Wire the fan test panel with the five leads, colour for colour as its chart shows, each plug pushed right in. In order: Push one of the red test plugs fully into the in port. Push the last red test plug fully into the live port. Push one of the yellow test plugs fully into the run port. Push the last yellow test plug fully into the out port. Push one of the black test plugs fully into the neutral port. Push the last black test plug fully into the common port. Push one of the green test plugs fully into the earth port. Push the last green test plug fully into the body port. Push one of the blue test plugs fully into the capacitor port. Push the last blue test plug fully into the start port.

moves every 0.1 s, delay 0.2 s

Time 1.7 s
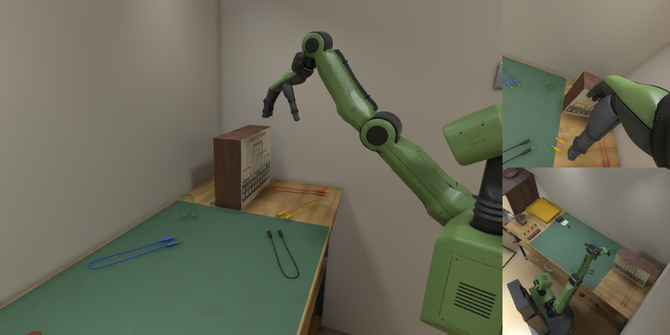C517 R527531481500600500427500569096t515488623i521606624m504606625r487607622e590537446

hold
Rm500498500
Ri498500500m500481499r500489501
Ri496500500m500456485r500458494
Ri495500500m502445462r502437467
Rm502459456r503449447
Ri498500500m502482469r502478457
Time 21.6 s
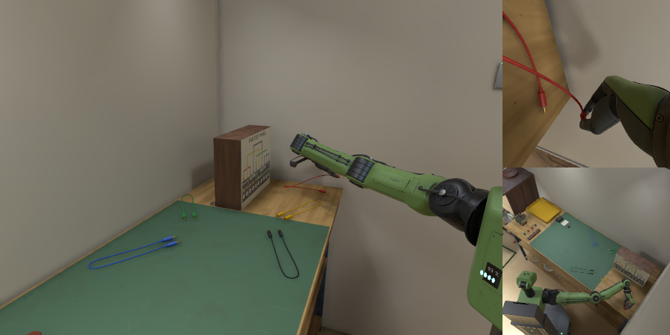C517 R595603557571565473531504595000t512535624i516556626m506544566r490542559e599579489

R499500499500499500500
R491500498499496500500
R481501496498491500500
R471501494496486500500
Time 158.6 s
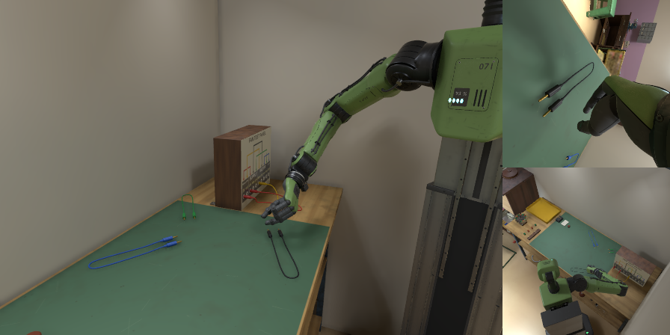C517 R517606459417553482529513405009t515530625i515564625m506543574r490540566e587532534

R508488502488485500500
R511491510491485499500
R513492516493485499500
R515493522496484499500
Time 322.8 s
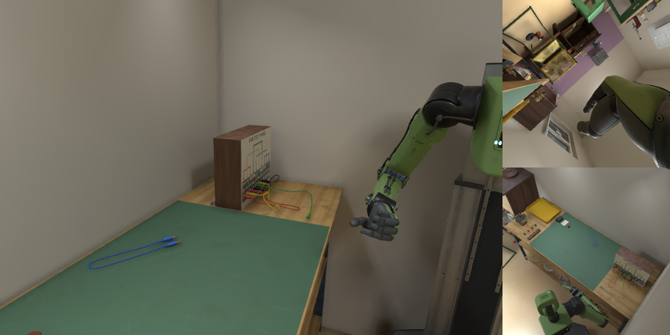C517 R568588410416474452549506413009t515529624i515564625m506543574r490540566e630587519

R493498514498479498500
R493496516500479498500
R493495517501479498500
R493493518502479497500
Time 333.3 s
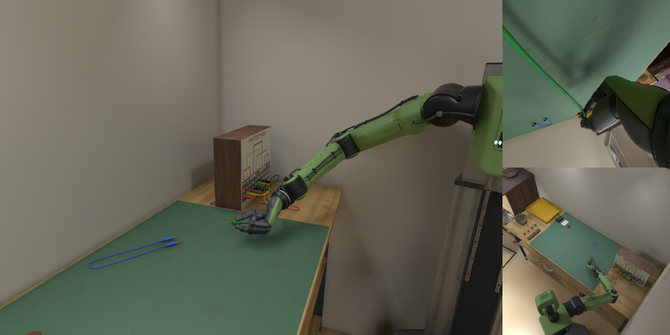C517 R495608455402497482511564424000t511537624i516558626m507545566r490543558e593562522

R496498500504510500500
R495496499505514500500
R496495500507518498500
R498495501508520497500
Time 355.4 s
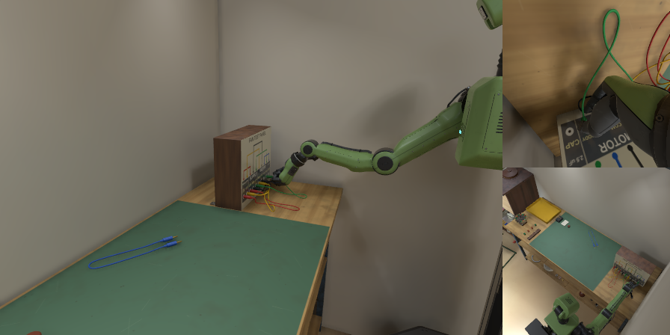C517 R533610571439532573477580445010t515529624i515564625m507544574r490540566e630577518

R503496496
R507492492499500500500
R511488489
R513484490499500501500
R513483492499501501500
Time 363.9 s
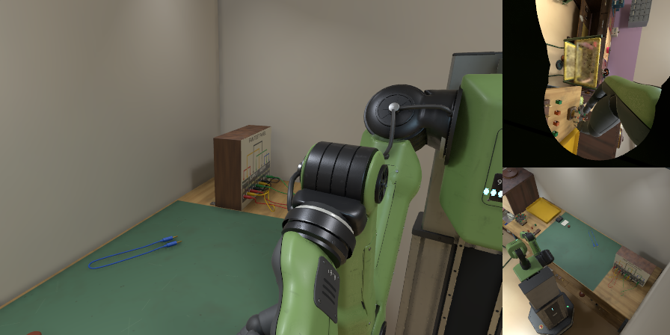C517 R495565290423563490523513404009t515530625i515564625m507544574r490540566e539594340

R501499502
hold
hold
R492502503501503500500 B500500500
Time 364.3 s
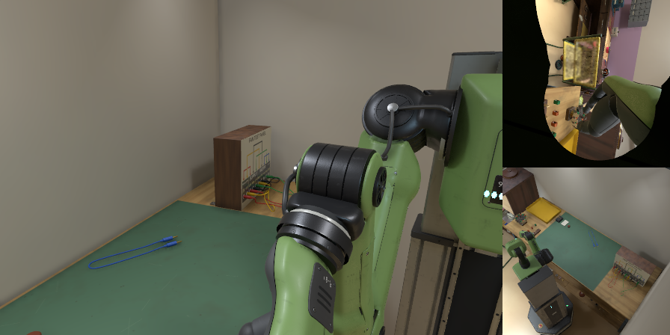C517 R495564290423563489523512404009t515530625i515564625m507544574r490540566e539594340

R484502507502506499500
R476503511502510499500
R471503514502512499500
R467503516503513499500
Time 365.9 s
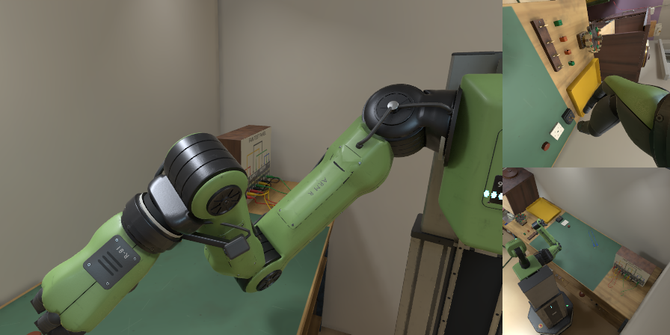C517 R451568323442566548453521414009t515530625i515564625m507544574r490540566e503580369

R483503521500512500500
R477505530500517499500
R471507539500522499500
R469511545500525499500
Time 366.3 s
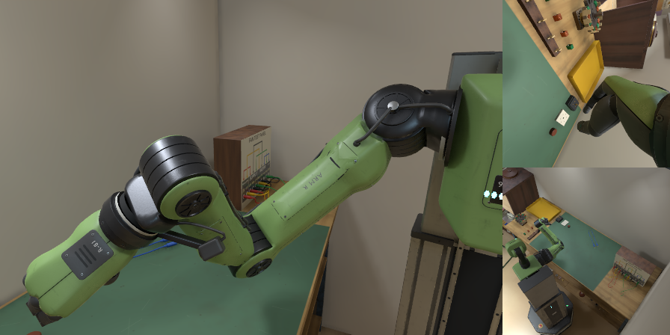C517 R445570330450567555442522421009t515530625i515564625m507544574r490540566e501578373

R473513544500524499500
R480512536500520499500
R487509527500515499500
R490508522500512500500
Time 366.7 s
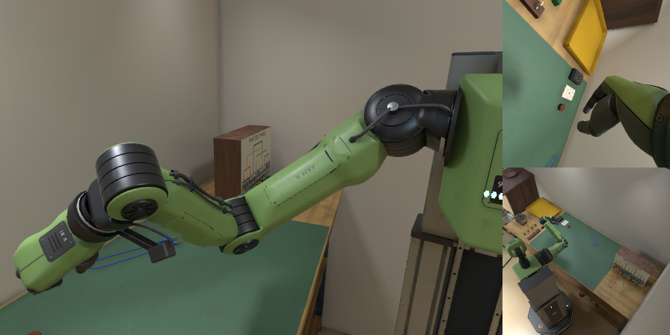C517 R434575349475567569418523448009t515530625i515564625m507544574r490540566e496571384

R491507522501511500500
R491506522501511500500
R491506524500512501500
R489509532500517501500
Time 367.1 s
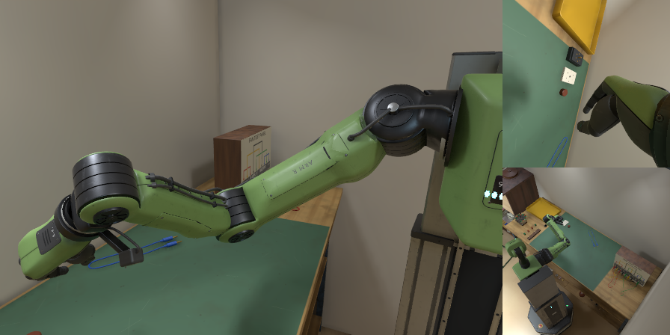C517 R430578359488567573410524463009t515530625i515564625m507544574r490540566e494568387

R487511543501522502500
R487513551501525502500
R489515553502526503500
R493513544502522503500
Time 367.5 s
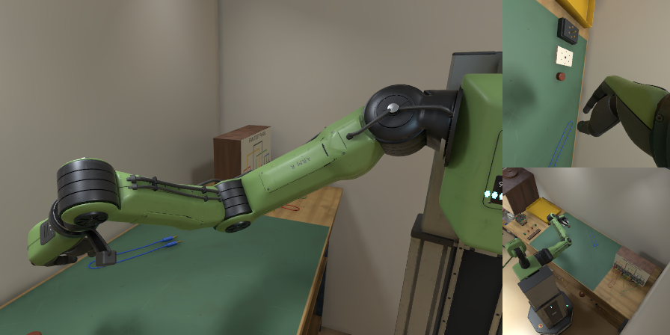C517 R427581371503567574404523484009t515530625i515564625m507544574r490540566e493565391

R497509533502516503500
R499507526502513503500
R499506524501512502500
R499506524501512502500
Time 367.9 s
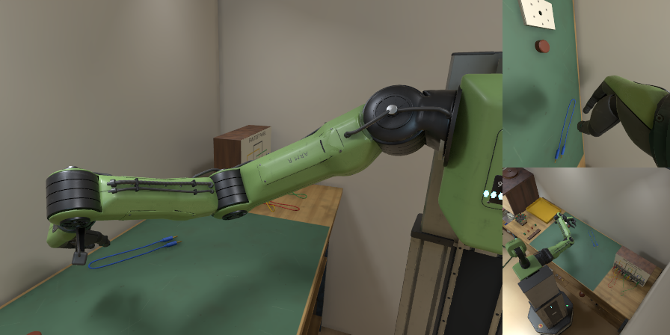C517 R424587390525566571403519517009t515530625i515564625m507544574r490540566e492561397

R500506526502512503500
R501506531503514504500
R502506538503517504500
R504507547504521506500
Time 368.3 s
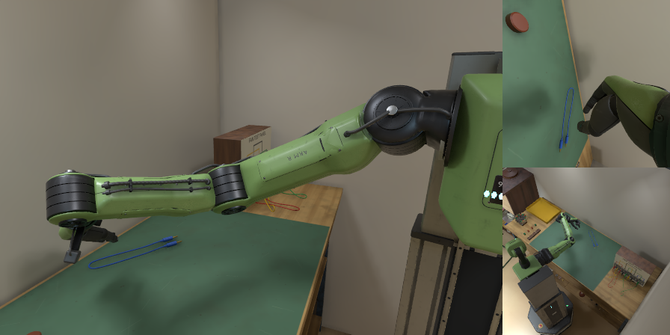C517 R424589399534565568407516532009t515530625i515564625m507544574r490540566e492560399

R507509553505524507500
R509508552506523508500
R511507547506521507500
R511505541506518507500
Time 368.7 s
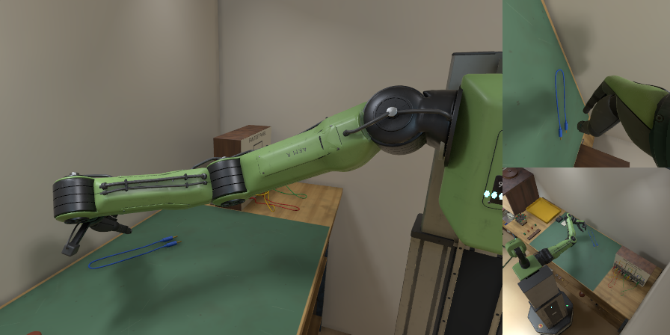C517 R426592417548565559419506558009t515530625i515564625m507544574r490540566e492557402

R512504537506516506500
R513502535506515506500
R513501535506515506500
R514500534507514506500
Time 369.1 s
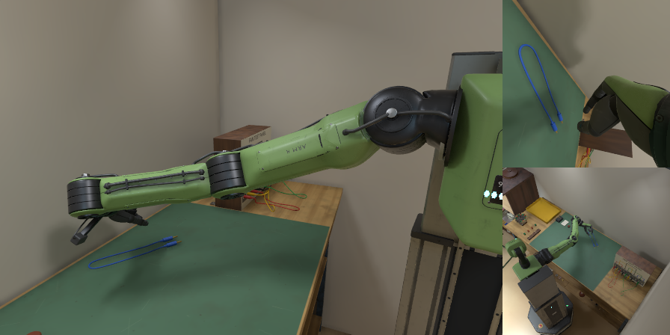C517 R432595436557565550440492580009t515530625i515564625m507544574r490540566e492554405

R515499531507513506500
R513499525506511505500
R510499519504508504500
R505499510502504502500
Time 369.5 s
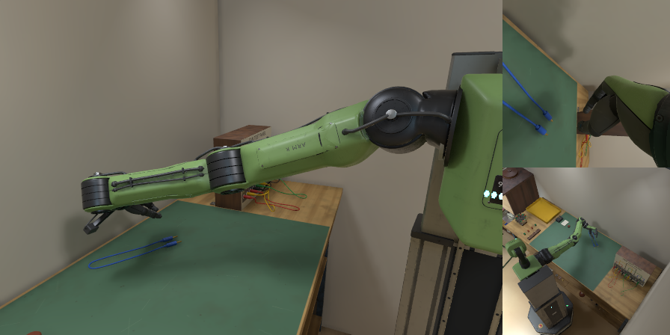C517 R437595448561566544456482588009t515530625i515564625m507544574r490540566e492552407

R502499503
hold
hold
hold
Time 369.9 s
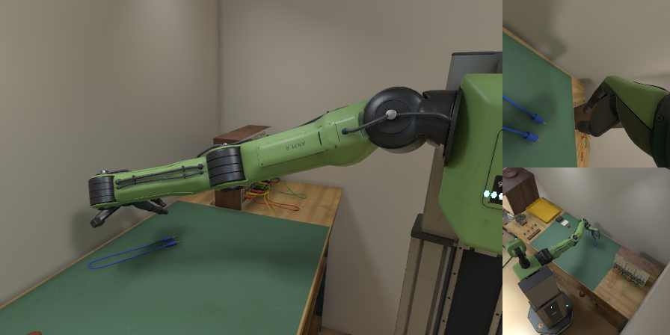C517 R440595453562566542464477590009t515530625i515564625m507544574r490540566e492552408

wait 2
R501500499
hold
R501499499500500500500
R500499500
R500500500
R500506498500498499500
R501513495500496498500
R502521492501493496500
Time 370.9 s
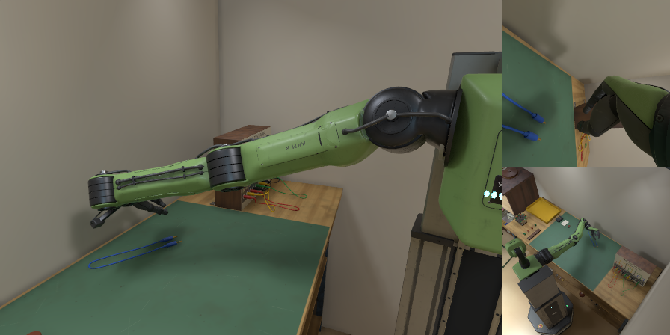C517 R440595453562566542464477590009t515530625i515564625m507544574r490540566e492552408

R502525491500492496500
R504528490500491495500
R505529490500491495500
R506530490499492495500
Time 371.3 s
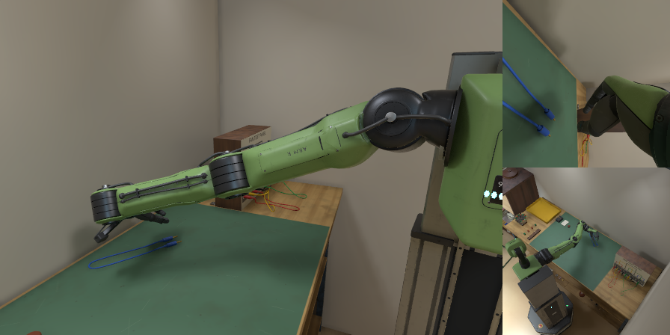C517 R441604450561563548454479586009t515530625i515564625m507544574r490540566e495558407

R507528492499492496500
R506525495498494497500
R505522497498496498500
R502516499498498500500
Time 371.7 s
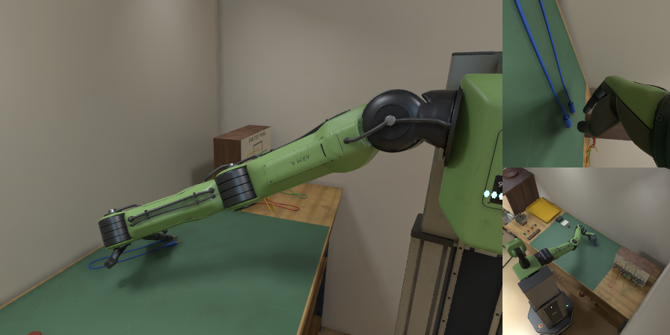C517 R443615447559559555442483580009t515530625i515564625m507544574r490540566e498565408

R501511500498499500500
hold
Rt504499500
hold
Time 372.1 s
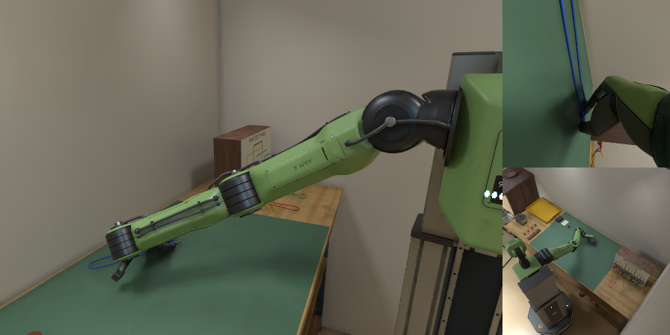C517 R444621446558560555440485579008t512530624i515564625m507544574r490540566e499566407

Rt506498501
Rt505503501i500497500
R500503500i500496500
R500504501t504504500i500496500
Rt504506500i500496500
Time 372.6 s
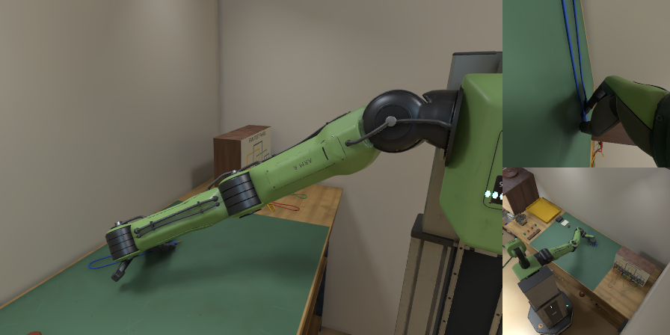C517 R444621446558560555440486579007t511531624i515562625m507544574r490540566e499566406

Ri501496500
Rt505506500i501495500
Rt505502500i501494500
Rt505505499i501495499
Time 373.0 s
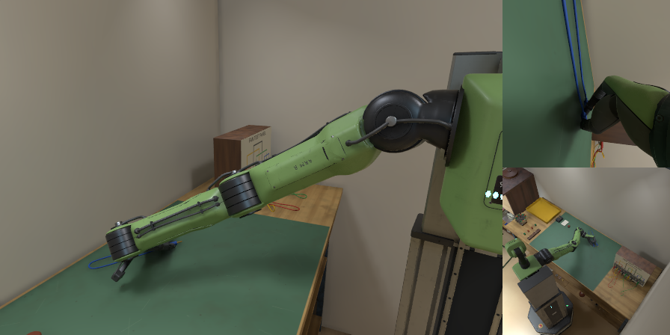C517 R444621446558560555440486579002t510535624i516559626m507544574r490540566e499566406

Rt505509497i502492496m500500498r500500498
R501504501500500500500t505513496i502489495m500500497r500500497
Rm500500497r500500497
Ri502488496m500500497r500500497
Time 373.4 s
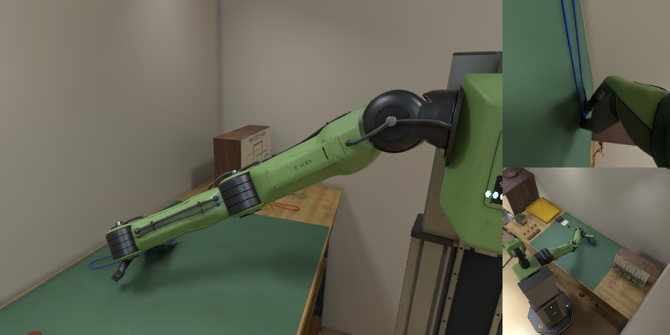C517 R444621446558560555440486579000t511537624i516558626m507544573r490540565e499566407

Rm500500497r500500497
R500503500
R500499500500501500500t504512497i502487496m500500497r500500497
R500494500500503500500m500500497
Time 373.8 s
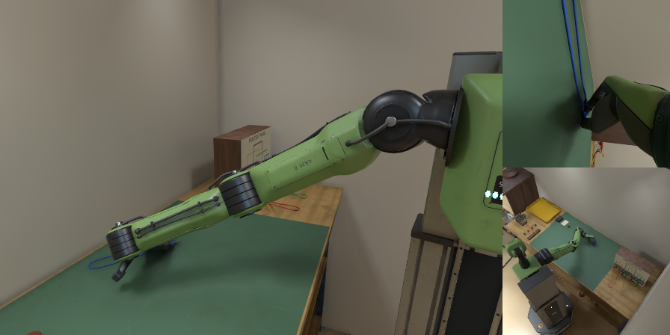C517 R444621446558560555440485579000t511537624i516558625m507544569r490540561e499566407

R500490500501504500500i502486495m500500497r500501497
R501487500501503500500t503509497i502491497m500500497
R501487499501502499500t502506498i501495498
R500486500501502499500r500501500
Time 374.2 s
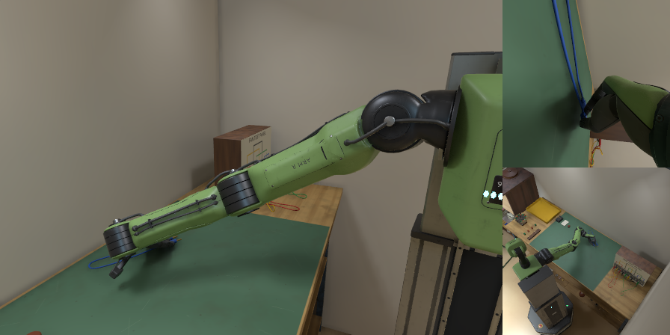C517 R444619447560560553443485581000t512536625i516557625m507544566r490541558e498565406

R499483500502502499500m500500501
R498479496502501498500r500501501
R492480483500494496500
R486484470498486496500
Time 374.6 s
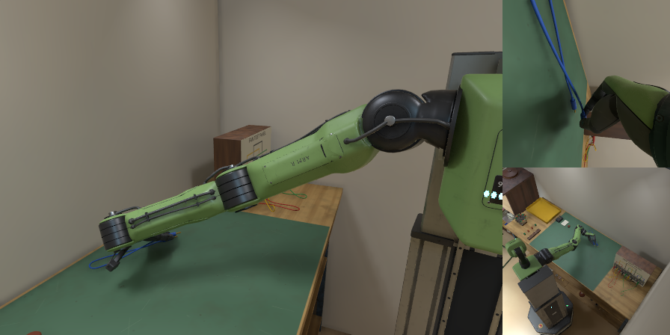C517 R444612446562558553445484582000t513536624i516558625m507544565r490542557e497563407

R485491462497482496500
R487495461496481496500
R490497460496481495500
R492497460496480495500t501507498i501493498
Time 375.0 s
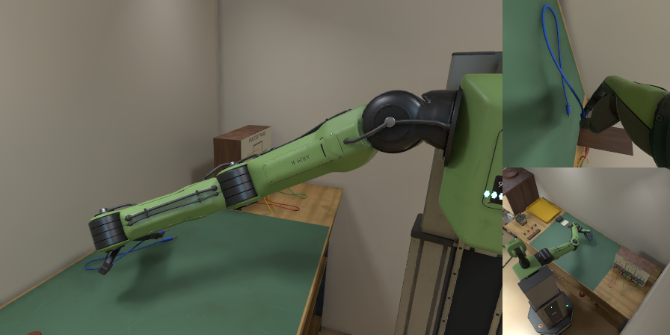C517 R438607434554556563429490570000t513536624i516558625m507544565r490542558e498562409

R495497459496480496500t500506498i501494498
R498496459497480496500
R501495459497481496500
R503495459497481496500
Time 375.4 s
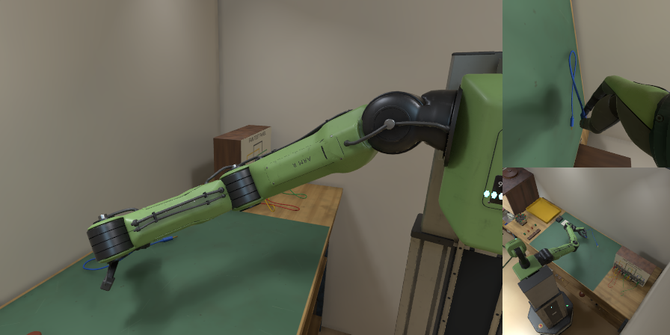C517 R434605418538557573412498548000t512536624i516558625m507544565r490542558e499564410

R506494460497481496500t501507498i501494498
R509493460498480496500t501509498i501492498
R512492461498480497500t501510497i501491497m500500499r500500499
R514491462498480497500t501511497i501490497m500501498
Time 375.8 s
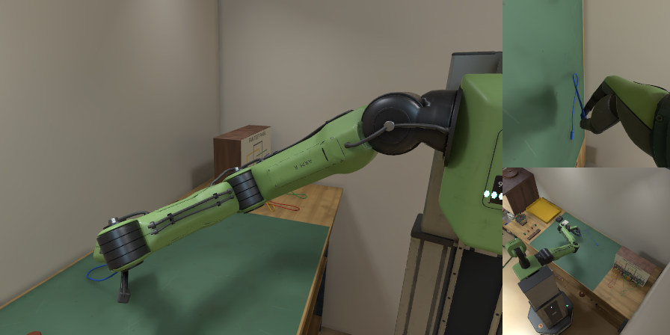C517 R435603402520558579402504521000t512536624i517557625m507544565r490542558e501565411

R516491462499480497500t502512496i502488496r500501498
R518490463499480497500t502510497i501490497
R521490464499480497500t503512496i502489496m500500499
R524489466499481497500t503513496i502487495
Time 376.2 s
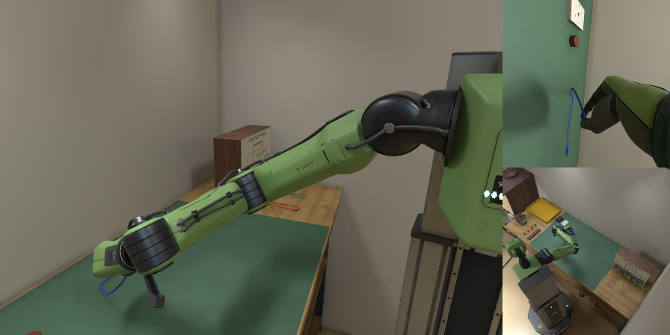C517 R440599386499559581401509492000t511537624i517557625m507545564r490543557e503567413

R526488468499481498500
R528488470499480498500
R528487472499481499500i501488496
R528487475499482499500
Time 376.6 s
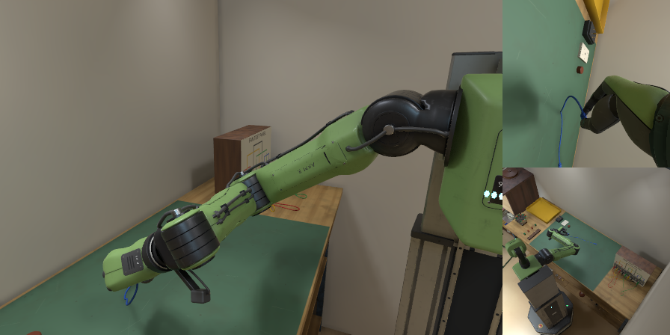C517 R451594371475561576409512461000t511537624i517557625m507545563r490543556e505569414

R524489481500485499500
R518492487500489499500
R510496493t502509498i501491497
Rt502506498i500495498
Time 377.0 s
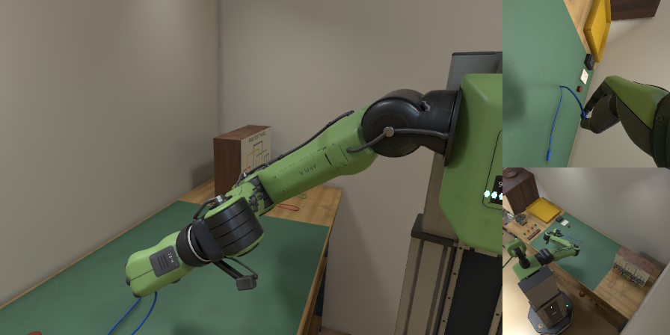C517 R459590363461561569419512443000t511537624i516557626m507545563r490543556e506569415

R500500499500500500500m500499502r500499501
Rr500499502
Ri501494498m500499502
hold
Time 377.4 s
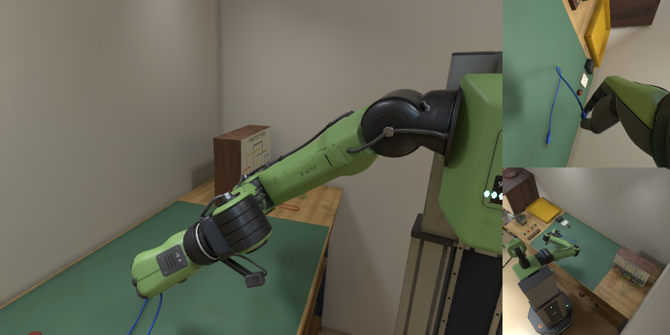C517 R461589362459561567420512441000t511536624i516558625m507544564r490543556e507570415

B495500499
B487500498
B477500496
B467500494
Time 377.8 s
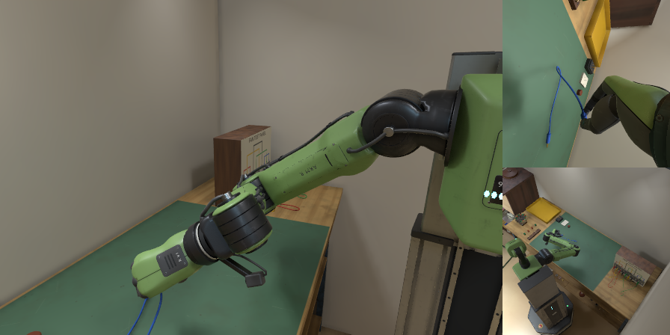C517 R461589362459561568420512441000t511536624i516558625m507544565r490542558e507570415

B458500492
B450501490
B443501489
B437501489
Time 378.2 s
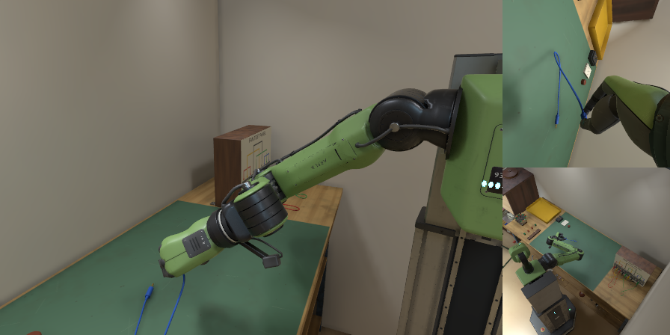C517 R469589377460561568419512442000t511536624i516558625m507544565r490542558e515570427

B432501490
B429501488
B427501487
B427501487
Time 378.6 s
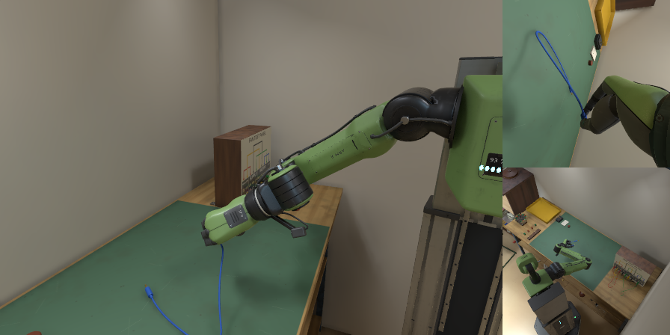C517 R486589403463561570417512445000t511536624i516558625m507544565r490542558e532570450

B427501487
B429501488
B433501488
B438501489
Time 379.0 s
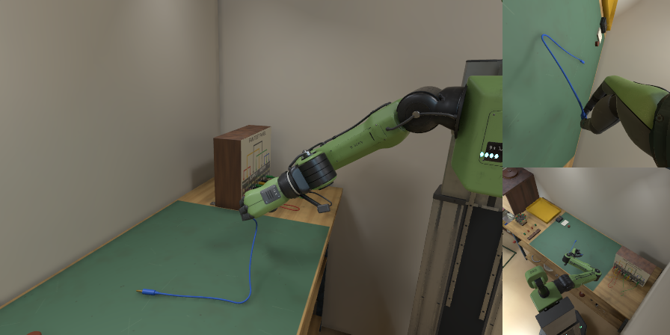C517 R505589431465561571415512448000t511536624i516558625m507544565r490542558e553570477

B444501491
B451500492
B459500493
B468500494
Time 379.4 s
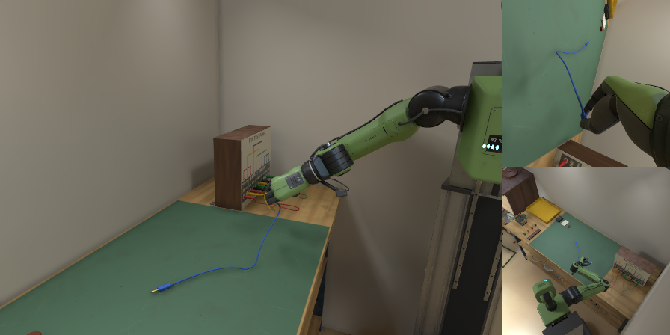C517 R522589455468561572414512451000t511536624i516558625m507544565r490542558e573570500

B478500495
B487500498
hold
hold
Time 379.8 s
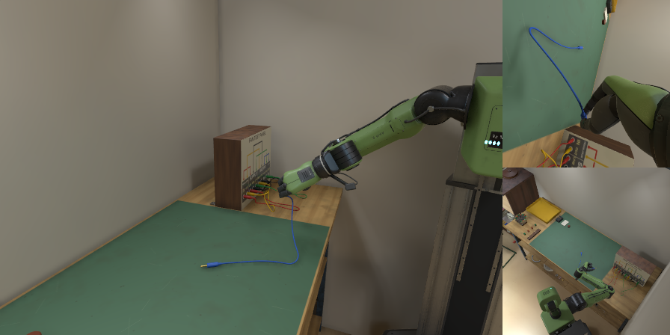C517 R531589466468561572413512452000t511536624i516558625m507544565r490542558e583570511

hold
hold
hold
hold
